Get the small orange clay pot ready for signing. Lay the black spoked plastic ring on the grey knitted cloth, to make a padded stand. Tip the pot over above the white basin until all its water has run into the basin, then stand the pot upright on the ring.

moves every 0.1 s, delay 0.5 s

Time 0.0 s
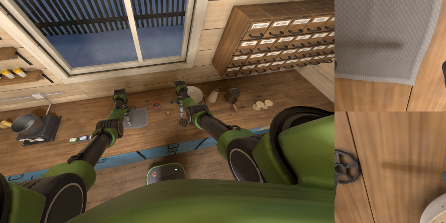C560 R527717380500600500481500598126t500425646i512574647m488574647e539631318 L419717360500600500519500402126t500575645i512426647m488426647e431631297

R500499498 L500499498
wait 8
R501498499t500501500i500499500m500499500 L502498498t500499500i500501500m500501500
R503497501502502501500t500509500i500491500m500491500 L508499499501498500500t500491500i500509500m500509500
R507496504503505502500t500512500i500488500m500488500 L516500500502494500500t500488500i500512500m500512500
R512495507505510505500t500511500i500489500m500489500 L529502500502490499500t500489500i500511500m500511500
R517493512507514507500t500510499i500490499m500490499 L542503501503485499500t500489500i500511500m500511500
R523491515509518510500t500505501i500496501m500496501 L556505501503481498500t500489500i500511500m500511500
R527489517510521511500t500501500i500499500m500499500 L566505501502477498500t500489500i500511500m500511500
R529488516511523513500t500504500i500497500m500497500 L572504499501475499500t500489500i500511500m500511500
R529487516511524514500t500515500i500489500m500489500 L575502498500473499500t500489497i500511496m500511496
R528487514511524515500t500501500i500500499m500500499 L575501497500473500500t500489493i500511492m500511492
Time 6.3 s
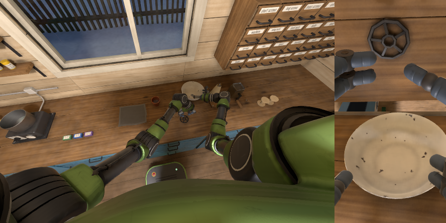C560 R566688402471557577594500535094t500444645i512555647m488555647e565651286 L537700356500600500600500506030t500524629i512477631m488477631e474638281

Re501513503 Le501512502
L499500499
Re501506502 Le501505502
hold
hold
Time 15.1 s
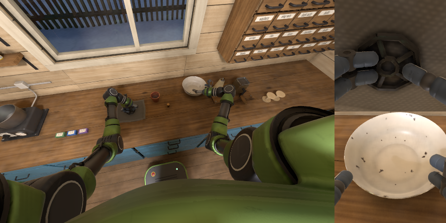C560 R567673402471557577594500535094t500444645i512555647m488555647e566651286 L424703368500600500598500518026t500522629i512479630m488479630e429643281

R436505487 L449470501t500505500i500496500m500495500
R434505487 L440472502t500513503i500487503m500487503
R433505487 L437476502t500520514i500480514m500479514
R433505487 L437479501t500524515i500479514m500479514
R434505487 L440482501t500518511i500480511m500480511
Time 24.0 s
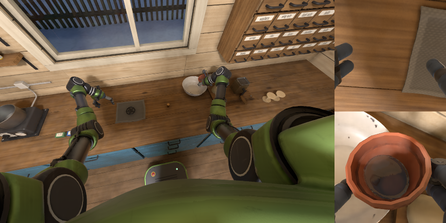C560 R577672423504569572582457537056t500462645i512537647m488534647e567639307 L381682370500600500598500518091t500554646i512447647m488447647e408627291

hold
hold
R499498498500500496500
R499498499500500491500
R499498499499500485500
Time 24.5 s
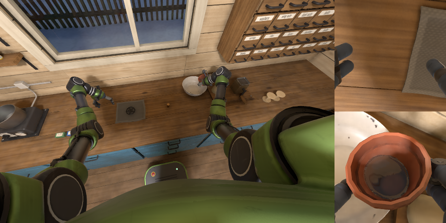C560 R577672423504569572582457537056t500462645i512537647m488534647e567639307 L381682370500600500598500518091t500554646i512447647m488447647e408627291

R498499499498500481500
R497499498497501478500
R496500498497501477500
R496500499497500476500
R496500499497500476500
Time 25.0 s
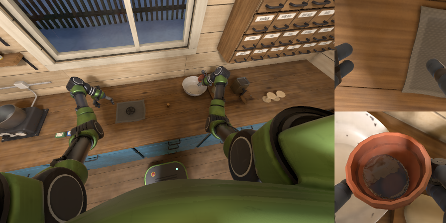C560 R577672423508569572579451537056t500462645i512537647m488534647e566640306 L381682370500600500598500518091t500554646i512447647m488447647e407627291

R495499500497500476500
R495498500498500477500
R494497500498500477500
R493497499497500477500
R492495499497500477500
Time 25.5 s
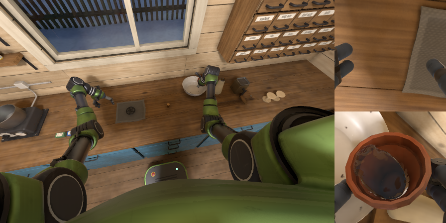C560 R576673423532565569558429540056t500462645i512537647m488534647e559640307 L381682370500600500598500518091t500554646i512447647m488447647e408627291

R492495499497500477500
R492494499497500477500
R492494499497500477500
R492494500498500477500
R491495500498500476500
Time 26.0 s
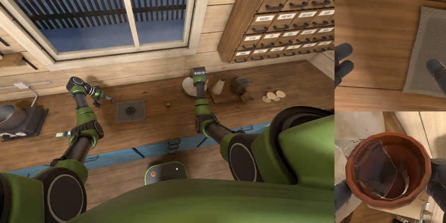C560 R574672424553553566530415544056t500462645i512537647m488534647e552640308 L381682370500600500598500518091t500554646i512447647m488447647e408627291

R491496500498500476500
R491496499497500477500
R491496500497500477500
R491497500497501478500
R492498499498500481500
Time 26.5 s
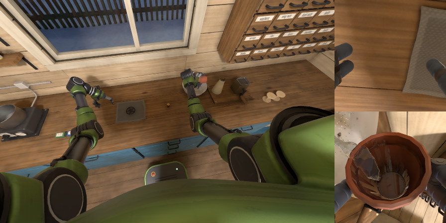C560 R571670424569533564498412548056t500462645i512537647m488534647e545638310 L381682370500600500598500518091t500554646i512447647m488447647e408627291

R494498499499500486500
R497498498499500492500
hold
hold
hold
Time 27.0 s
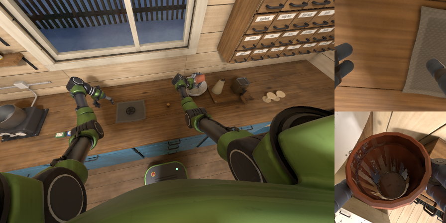C560 R567668425577509563468421551056t500462645i512537647m488534647e538633314 L381682370500600500598500518091t500554646i512447647m488447647e408627291

R501499499
hold
hold
hold
hold
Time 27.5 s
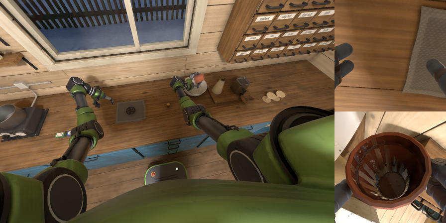C560 R566668424577503563460425552056t500462645i512537647m488534647e536630317 L381682369500600500598500518091t500554646i512447647m488447647e408627291

hold
hold
hold
hold
hold
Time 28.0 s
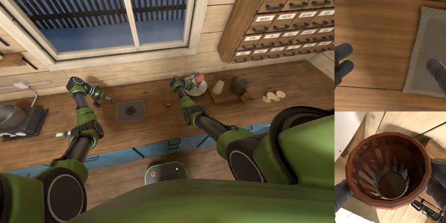C560 R566668425578503563460425552056t500462645i512537647m488534647e536630317 L381682369500600500598500518091t500554646i512447647m488447647e408627291

hold
hold
hold
hold
hold
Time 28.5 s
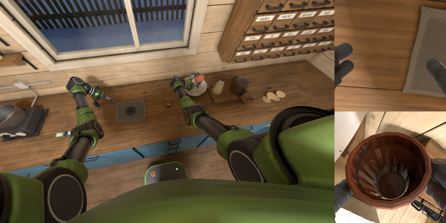C560 R566668425578503563460425552056t500462645i512537647m488534647e536630317 L381682369500600500598500518091t500554646i512447647m488447647e408627291

hold
R502498498501500503500
R504499498501500507500
R507499497502500514500
R509499497503500520500
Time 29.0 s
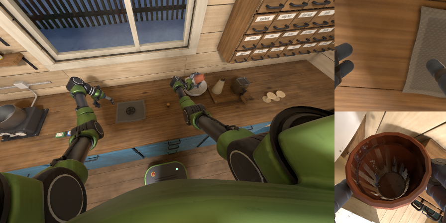C560 R566668425578503563460425552056t500462645i512537647m488534647e536630317 L381682369500600500598500518091t500554646i512447647m488447647e408627291

R512500496503500526500
R511501496504500529500
R503500494505500530500
R490500490505501529500
R472498485505501527500
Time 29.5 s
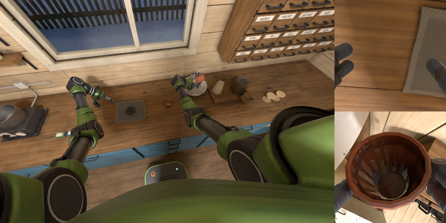C560 R567669424577510563469420551056t500462645i512537647m488534647e537632315 L381682369500600500598500518091t500554646i512447647m488447647e408627291

R456498480506502525500
R442499476506503523500
R434499473506504521500
R430501471506504521500
R429502471507504521500
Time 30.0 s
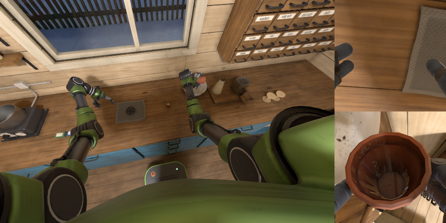C560 R567670422566538564507411546056t500462645i512537647m488534647e544639309 L381682369500600500598500518091t500554646i512447647m488447647e408627291

R429503471507504521500
R429504471506504520500
R429505471506504520500
R429505471506503521500
R430506471507503521500
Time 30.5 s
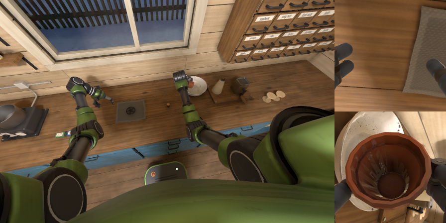C560 R540671411553553566540416536056t500462645i512537647m488534647e540644300 L381682370500600500598500518091t500554646i512447647m488447647e408627292

R430505471507504521500
R430506471506504521500
R430506471506503521500
R430507471506503521500
R430507471507503521500
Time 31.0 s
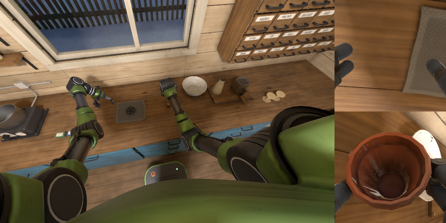C560 R507673399539561569567430525056t500462645i512537647m488534647e535648290 L381682370500600500598500518091t500554646i512447647m488447647e408627292

R430507471507504521500
R431508471507504521500
R430509471507503521500
R431510472507503520500
R434512473506503520500
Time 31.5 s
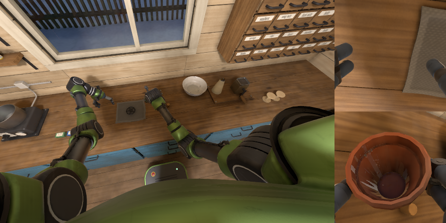C560 R475677387523564573587453514056t500462645i512537647m488534647e530650282 L381682370500600500598500518091t500554646i512447647m488447647e408627292

R440515475506502518500
R451518479505502515500
R464518484504501511500
R479517490502500507500
R490514495
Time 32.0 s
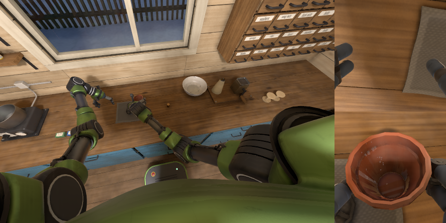C560 R443681375508561579598481505056t500462645i512537647m488534647e524650277 L381682370500600500598500518091t500554646i512447647m488447647e408627292

R498510498
R501505499
hold
hold
R501499500
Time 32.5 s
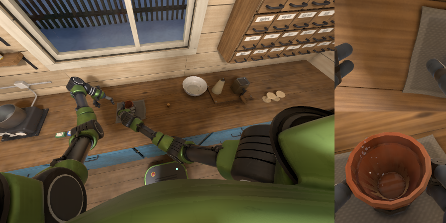C560 R425689368499557582600500501056t500462645i512537647m488534647e516647276 L381682370500600500598500518091t500554646i512447647m488447647e409627292

hold
hold
hold
hold
R502498499
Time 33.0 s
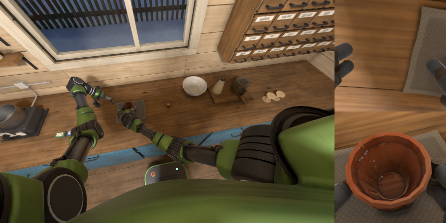C560 R424692367498557582600500502056t500462645i512537647m488534647e515647276 L381682370500600500598500518091t500554646i512447647m488447647e408627292

R503498499
hold
hold
hold
hold
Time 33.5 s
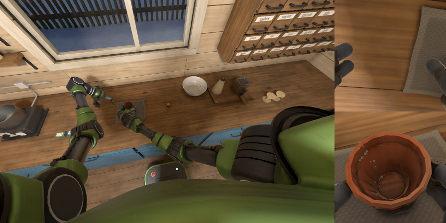C560 R424692368499557582600500502056t500462645i512537647m488534647e515647276 L381682370500600500598500518091t500554646i512447647m488447647e408627292

hold
hold
hold
hold
hold
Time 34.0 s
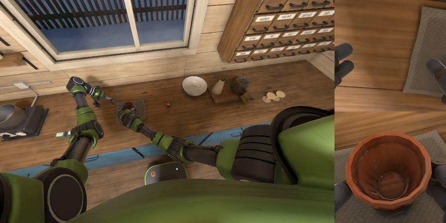C560 R424692368499557582600500502056t500462645i512537647m488534647e515647276 L381682370500600500598500518091t500554646i512447647m488447647e408627292

hold
hold
hold
R501499499t500515498i500486498m500486497
Rt500504500i500496500m500496500
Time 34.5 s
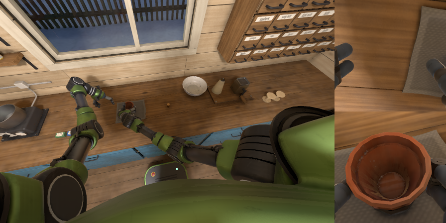C560 R424692368499557582600500502056t500462645i512537647m488534647e515647276 L381682370500600500598500518091t500554646i512447647m488447647e408627292

Rt500499500i500501500m500501500
Rt500498500i500502500m500503500
Rt500497500i500503500m500503500
Rt500496500i500504500m500505500
Rt500487500i500512500m500514500
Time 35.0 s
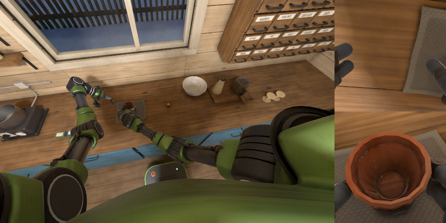C560 R424692368499557582600500502057t500462645i512537647m488534647e515647276 L381682370500600500598500518091t500554646i512447647m488447647e408627292

Rt500487500i500513500m500516500
hold
hold
hold
hold
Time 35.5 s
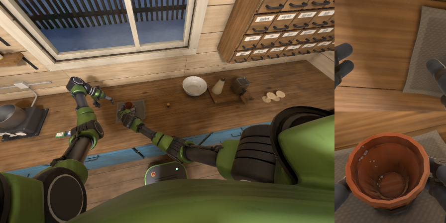C560 R424692368498557582600500502066t500457645i512542647m488539647e515647276 L381682370500600500598500518091t500554646i512447647m488447647e408627292

R501498498
R502496494
R502492489
R502485480
R501478471
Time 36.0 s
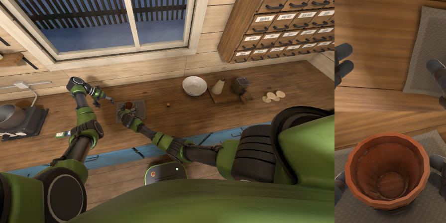C560 R424692368499557582600500502091t500445645i512553647m488553647e515647276 L381682370500600500598500518091t500554646i512447647m488447647e408627292

R501471462
R502466457
R502463454
R502464457
R502471465500501500500
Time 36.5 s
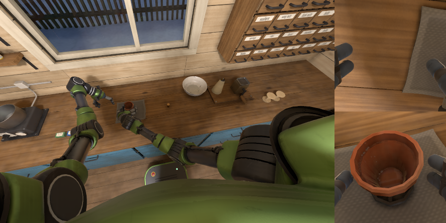C560 R425688363498557582600500502091t500445645i512553647m488554647e517648274 L381682370500600500598500518091t500554646i512447647m488447647e408627292

R502479476
R502489487
hold
hold
hold
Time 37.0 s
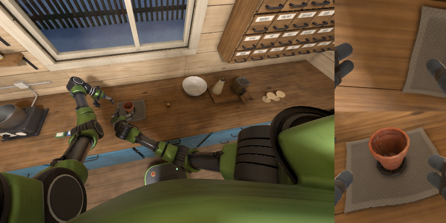C560 R425674345498557582600500502091t500445645i512553647m488554647e522652266 L381682370500600500598500518091t500554646i512447647m488447647e408627292

hold
hold
hold
hold
hold
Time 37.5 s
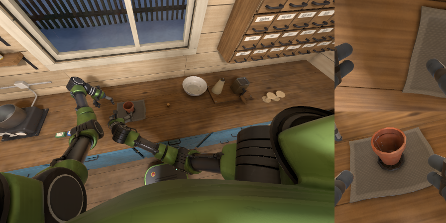C560 R425670340499558582600500501091t500445645i512553647m488554647e523653264 L381682370500600500598500518091t500554646i512447647m488447647e408627292

hold
hold
hold
hold
hold
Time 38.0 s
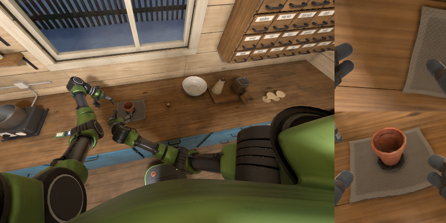C560 R425670340499557582600500501091t500445645i512553647m488554647e523652264 L381682370500600500598500518091t500554646i512447647m488447647e408627292

hold
hold
hold
hold
hold
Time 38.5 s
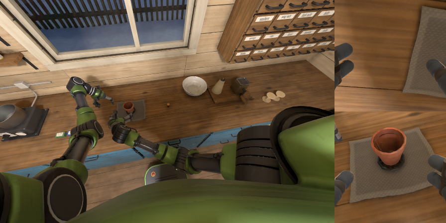C560 R425670340499557582600500501091t500445645i512553647m488554647e523652264 L381682370500600500598500518091t500554646i512447647m488447647e408627292

hold
hold
hold
hold
hold
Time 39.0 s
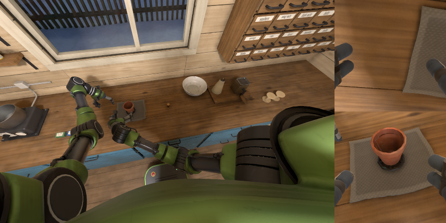C560 R425670340499557582600500501091t500445645i512553647m488554647e523652264 L381682370500600500598500518091t500554646i512447647m488447647e408627292

hold
hold
hold
hold
hold
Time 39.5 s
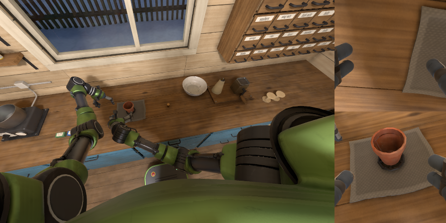C560 R425670340499557582600500501091t500445645i512553647m488554647e523652264 L381682370500600500598500518091t500554646i512447647m488447647e408627292

hold
hold
hold
hold
hold
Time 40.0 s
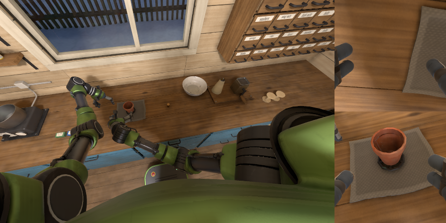C560 R425670340499557582600500501091t500445645i512553647m488554647e523652264 L381682370500600500598500518091t500554646i512447647m488447647e408627292

hold
hold
hold
hold
hold
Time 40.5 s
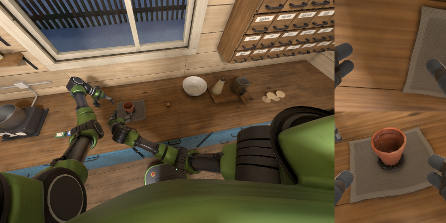C560 R425670340499557582600500501091t500445645i512553647m488554647e523652264 L381682370500600500598500518091t500554646i512447647m488447647e408627292

hold
hold
hold
hold
hold
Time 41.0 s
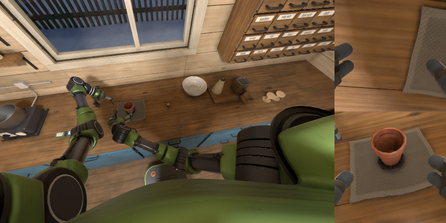C560 R425670340499557582600500501091t500445645i512553647m488554647e523652264 L381682370500600500598500518091t500554646i512447647m488447647e408627292

hold
hold
hold
hold
hold
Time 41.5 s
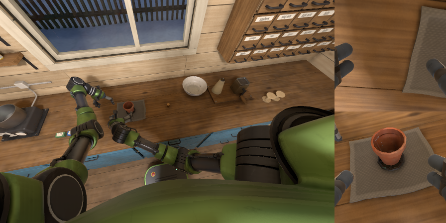C560 R425670340499557582600500501091t500445645i512553647m488554647e523652264 L381682370500600500598500518091t500554646i512447647m488447647e408627292

hold
hold
hold
hold
hold
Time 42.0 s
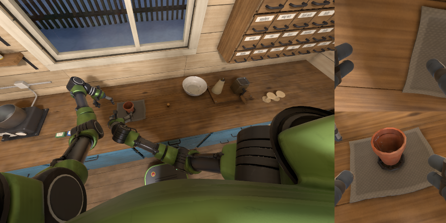C560 R425670340499557582600500501091t500445645i512553647m488554647e523652264 L381682370500600500598500518091t500554646i512447647m488447647e408627292

hold
hold
hold
hold
hold
